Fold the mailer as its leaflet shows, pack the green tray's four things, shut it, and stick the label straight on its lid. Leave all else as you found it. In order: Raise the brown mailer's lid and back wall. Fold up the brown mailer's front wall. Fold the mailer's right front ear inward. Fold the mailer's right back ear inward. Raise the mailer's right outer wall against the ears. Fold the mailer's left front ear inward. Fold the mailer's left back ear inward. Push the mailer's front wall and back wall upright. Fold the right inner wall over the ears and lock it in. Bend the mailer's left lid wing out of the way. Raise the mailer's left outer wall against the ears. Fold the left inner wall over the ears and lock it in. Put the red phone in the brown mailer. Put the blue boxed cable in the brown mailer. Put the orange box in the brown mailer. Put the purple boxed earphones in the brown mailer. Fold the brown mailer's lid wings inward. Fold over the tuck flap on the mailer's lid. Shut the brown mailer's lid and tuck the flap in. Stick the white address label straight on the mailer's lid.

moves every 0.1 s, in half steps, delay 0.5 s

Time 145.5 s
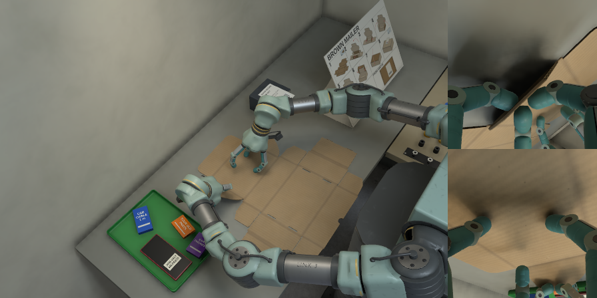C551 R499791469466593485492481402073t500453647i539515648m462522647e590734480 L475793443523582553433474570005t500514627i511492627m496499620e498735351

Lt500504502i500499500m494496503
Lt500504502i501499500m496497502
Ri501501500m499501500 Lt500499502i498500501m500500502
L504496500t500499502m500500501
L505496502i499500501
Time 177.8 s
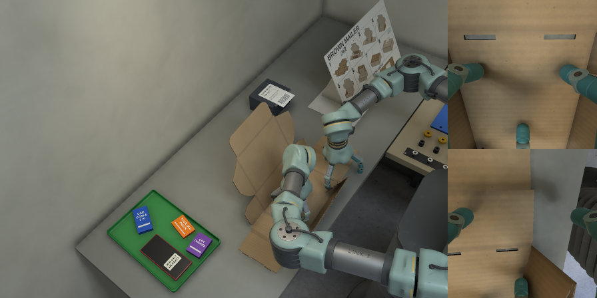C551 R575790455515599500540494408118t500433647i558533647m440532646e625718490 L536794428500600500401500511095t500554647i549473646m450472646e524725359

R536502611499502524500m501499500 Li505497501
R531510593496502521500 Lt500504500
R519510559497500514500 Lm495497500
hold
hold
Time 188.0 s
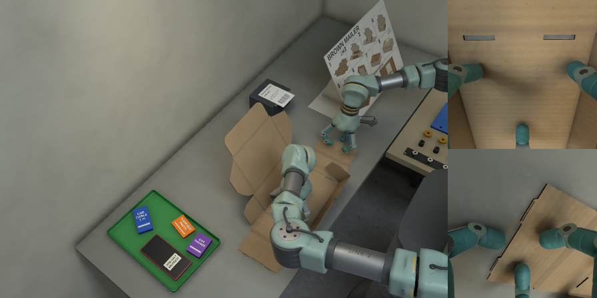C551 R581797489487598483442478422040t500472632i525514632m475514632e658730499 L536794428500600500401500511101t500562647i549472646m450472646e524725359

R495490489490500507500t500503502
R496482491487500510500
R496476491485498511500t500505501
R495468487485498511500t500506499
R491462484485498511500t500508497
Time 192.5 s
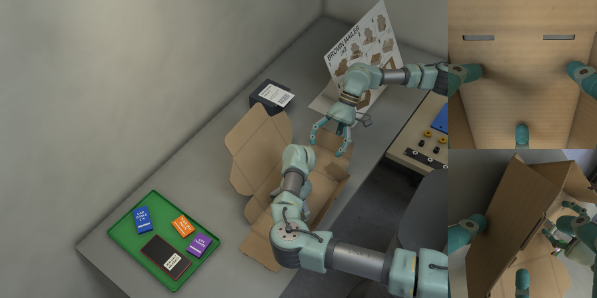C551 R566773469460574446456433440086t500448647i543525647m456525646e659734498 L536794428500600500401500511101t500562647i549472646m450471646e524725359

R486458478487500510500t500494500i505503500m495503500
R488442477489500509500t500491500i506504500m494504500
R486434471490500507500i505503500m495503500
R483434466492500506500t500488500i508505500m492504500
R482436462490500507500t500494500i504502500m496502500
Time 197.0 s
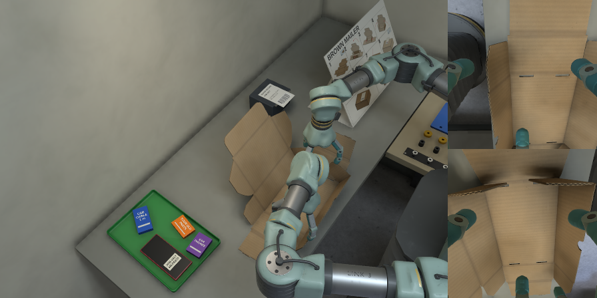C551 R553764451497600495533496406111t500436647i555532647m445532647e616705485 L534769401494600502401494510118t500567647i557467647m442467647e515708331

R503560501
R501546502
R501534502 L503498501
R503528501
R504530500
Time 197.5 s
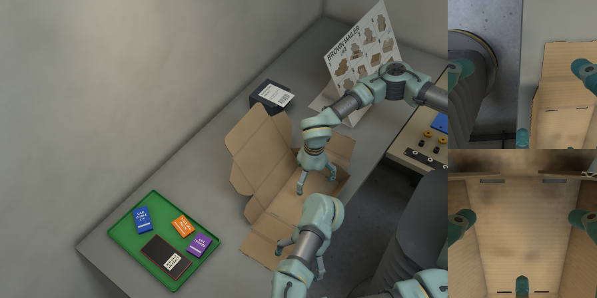C551 R550787446501600500541500409111t500436647i555532647m445532647e611717480 L535771371488599503401488510118t500567647i557467647m442467647e517708304

R504530500
hold
Rm498500501
hold
hold
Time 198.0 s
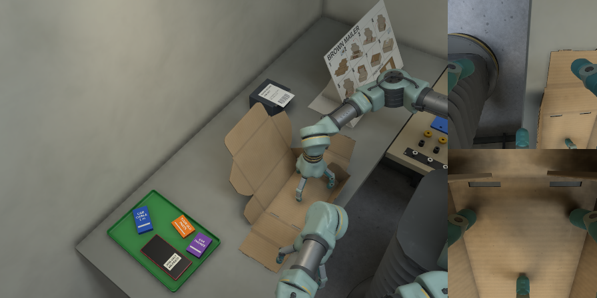C551 R549794446500600499540499408112t500436647i556532646m445532646e611722479 L536771368487599503401487510118t500567647i557467647m442467647e518708301

Ri498499502m497499501
hold
L497500503
Rm496499501
Ri497499502
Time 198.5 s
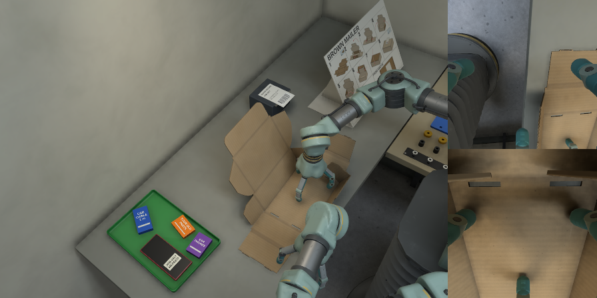C551 R549794446500600499540500408112t500436647i557532646m446533646e610722479 L536771368487599503401487510118t500567647i557467647m442467647e518708301

Rm496498501
hold
Rm495498500
hold
L500506504
Ri497499501 L500526511
L503546516
Rm494498501 L503560523
L504564524
Ri496499501 L504566524
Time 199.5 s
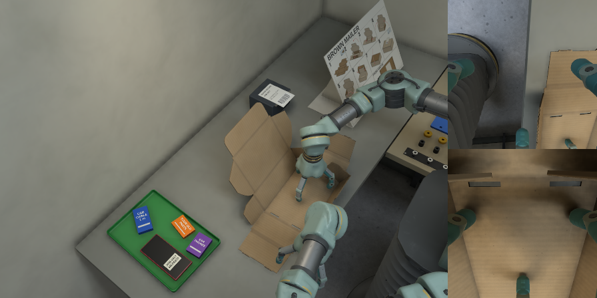C551 R549794446500600499540499408112t500436647i556532647m445532647e610722479 L535771368487599503401487510118t500567647i557467647m442467647e518709301

L492556521
L464530517
Ri496498502 L438504518499500498500
Rm493498500 L429486528496500495500
L436480543493500490500
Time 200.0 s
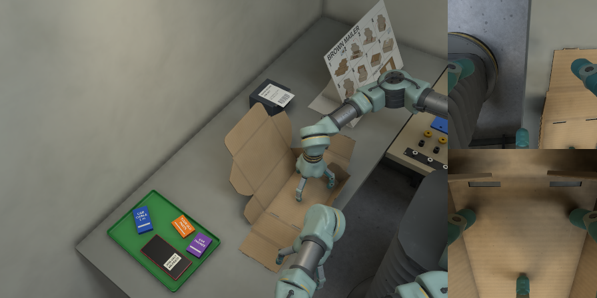C551 R549794446500600499540499409112t500436647i556532646m445532647e610722479 L536780371487599503401487510118t500567647i557467647m442467647e517714305

Rt500501500 L449480559491500489500
L461484571490500487500
L475492578488500488500
Rm497499500 L489502581488500488500
Rm498499500 L504510581489500489500
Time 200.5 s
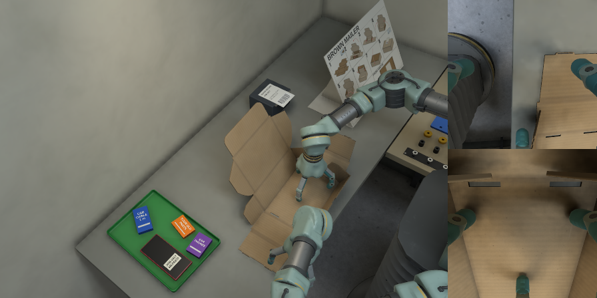C551 R549794446500600499541499409112t500435647i556532646m445532647e611722479 L529786375488599502401488510118t500567647i557467647m442466647e517717307

Rm500499500 L519518575488500492500m497500499
Ri496498501m500501500 L533520567488500492500
Rt500505501i493496501m507498501 L543518556491500493500m497500499
Rt500509501i488493501m514495502 L553516543492500492500
Rt500512501i484491501m517493502 L558516530493500494500
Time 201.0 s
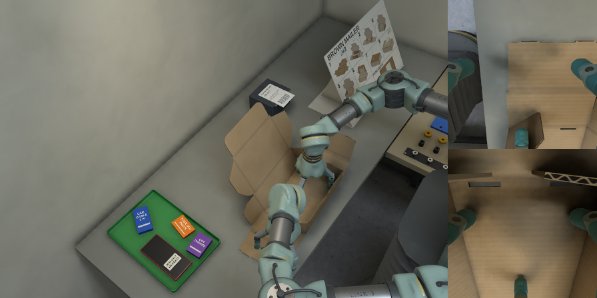C551 R549794446500600499540499408115t500436646i556533646m440532646e610722479 L521783387497600495401497511117t500567647i557467647m443466647e515715322

Rt500510501i485491501m516493502 L563518516
Rt500509501i486492502m514494502 L559516505
Rt500505501i491494502m510495502 L541512500m499498500
Rt500503501i494496502m507497502 L510502498
Rt500502500i496498501m505498501 L468490496501500502500
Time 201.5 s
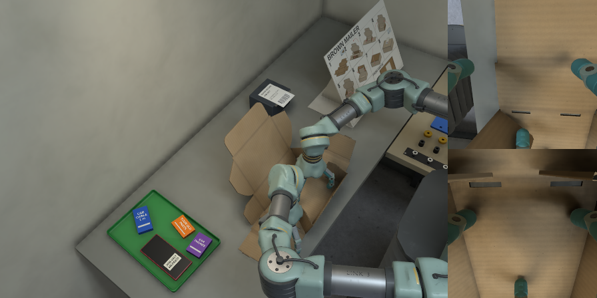C551 R549794447500600500540500408115t500436646i557533646m440532646e610722479 L527787400503599488401504511118t500567647i557467647m441467646e517717338

Rt500501500i497499501m504499501 L435478486503500503500m500498500
Ri498499501 L418472465507500506500
R508530499t500500501m503500501 L410478447514500507500
Ri499500502m502500501 L404498437522500506500m501500500
Rt500499500i499500501 L407512440524500505500
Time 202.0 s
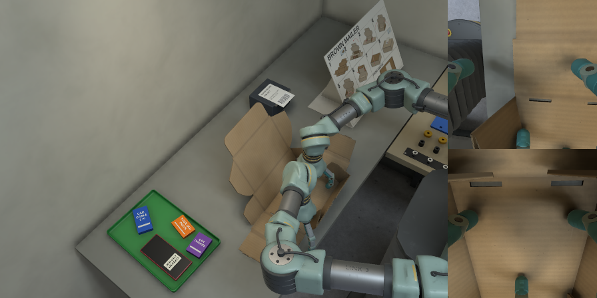C551 R549794447500600500540500408109t500438647i554531646m444531646e610722479 L536790402504599486401506511118t500567647i557467647m441468646e518720343

Rt500499500i500500501 L434516458
L465508480
hold
hold
L500500500500498500500
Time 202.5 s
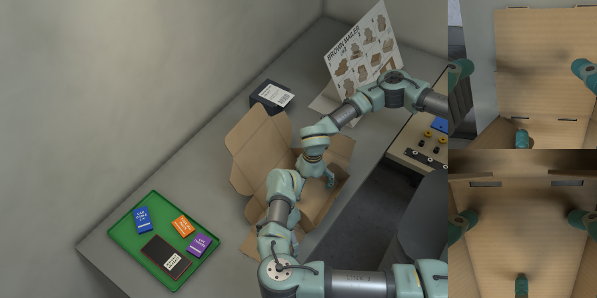C551 R549794447500600500540500408109t500438647i554531646m444531646e610722479 L522786395501600492401502511119t500567647i557467647m441466646e516717331

Rm501501500
hold
hold
Rm501501501
L503498503
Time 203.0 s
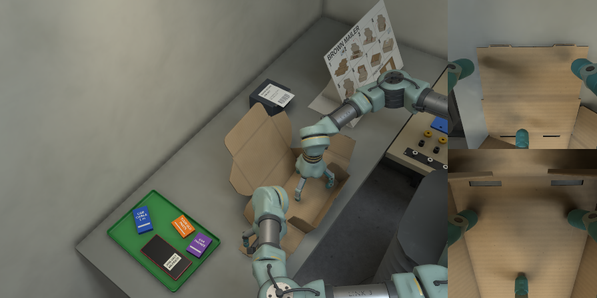C551 R549794446500600499540500408110t500438646i555531646m444531646e610722479 L513788390500600500401500512118t500567647i557467647m441466646e516718321

hold
hold
hold
L476494489500482500500
L451488477500462500500
L427484472500446500500
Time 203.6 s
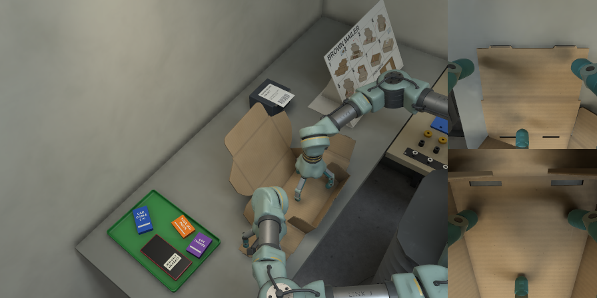C551 R549794446500600500540500408110t500438646i555531645m444531646e610722479 L513789390500600500401500511118t500567647i557467647m441466646e516718321

L420486480500442500500
L416490503499448503500
L417496524495456504500
L416500549492464508500
L420504562492468508500
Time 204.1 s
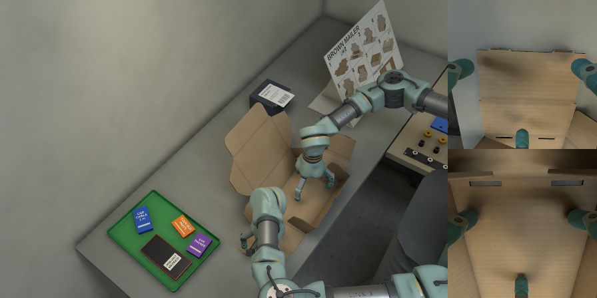C551 R549794446500600500540500408110t500438646i555531645m444531646e610722479 L511788389500600500400500503118t500567647i557467647m441466646e516718320

L441508566494478507500
L471510565
L508512566
L537512561
L547504534504500498500
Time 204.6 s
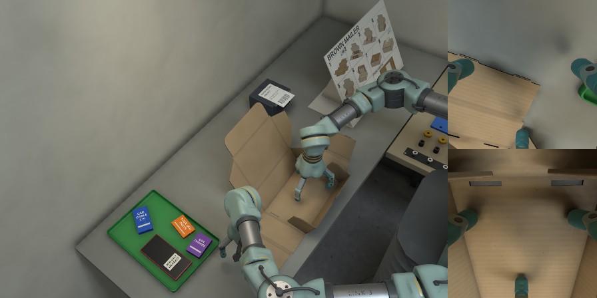C551 R549794446500600500540500408110t500438646i555531645m444531646e610722479 L494787389499600498405498469118t500567647i557467647m441466646e516718324

L547494504510500493500
L548486475518500492500
L553482467525500492500
L561480470524504496500
L565478483520510502500
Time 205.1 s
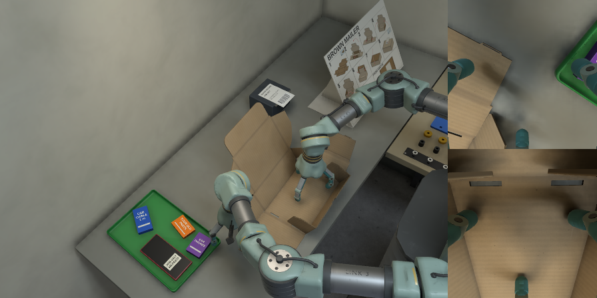C551 R549794446500600500540500408110t500438646i555531645m444531646e610722479 L489789402497600495408495460118t500567647i557467647m441466646e517719341

L567482500510514509500m501500501
L569486514501516517500m502499501
L568494528493516520500
L565500540490518524500m501497500
L554506551488518523500m500496499
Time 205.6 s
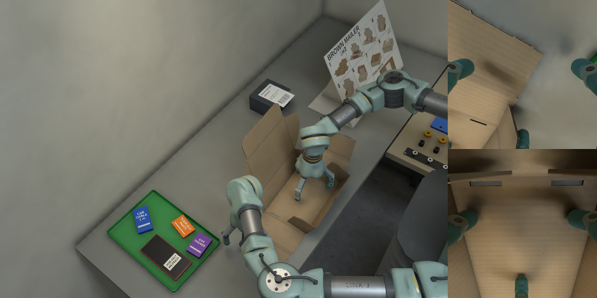C551 R549794446500600500540500408110t500438646i555531645m444531646e610722479 L499787400500600507408503460118t500567647i557467647m441466646e516721328

L543510560488518523500m499495499
L529514568489518520500
L513516573492516517500m497495498
L499522570494512511500m496496498
L489526561
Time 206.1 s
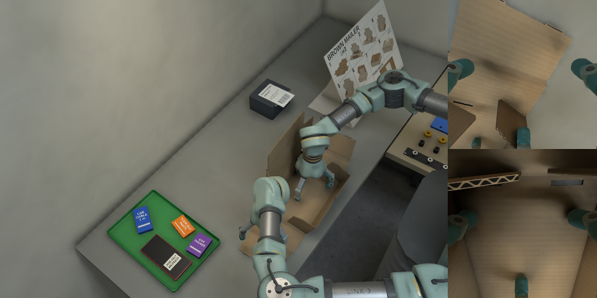C551 R549794446500600500540500408110t500437646i555531645m444531646e610722479 L511784402491599510405494469116t500567647i557467647m443470648e516721327

L489520541499504503500m496498499
L494510518
L502490480500498500500m497500500
L507474445501492497500m498501500
L498468418505486487500m499502501
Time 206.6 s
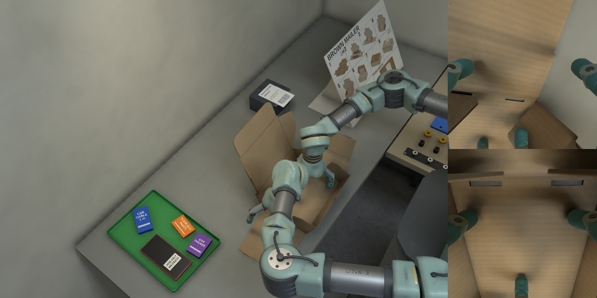C551 R549794446500600500540500408110t500438646i555531645m444531646e610722479 L516787414480598505404481480117t500567647i557467647m444465646e518720342

L484472407508486479500
L473488416499506477500m500502501
L468502431487532479500m502502500
L468510446478556483500m502501500
L470512456476562484500
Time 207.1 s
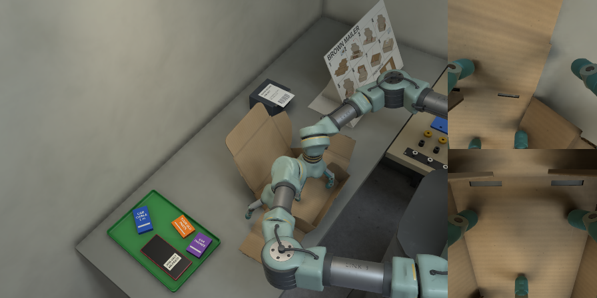C551 R549794446500600500540500408110t500438646i555531645m444531646e610722479 L515788416479598505404480481120t500567647i557467647m440464646e518721344

L480510467482548488500
L488504483489528494500
hold
hold
hold
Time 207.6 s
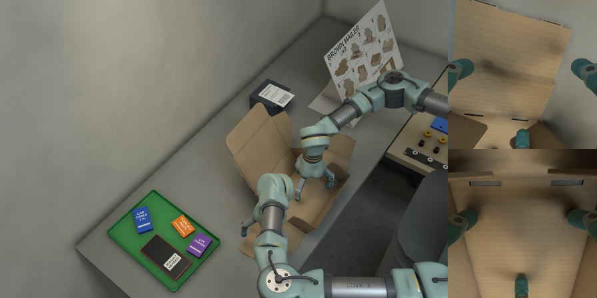C551 R549794446500600500540500408110t500438646i555531645m444531646e610722479 L511786400492600503401492490118t500567647i558467647m441466646e516719329

hold
L510490504516500487500t500509499i508495499m493496500
L518480507531500476500t500512500i514492499m487493500
L525472509546500465500
L526468511552500463500t500505501i507496500
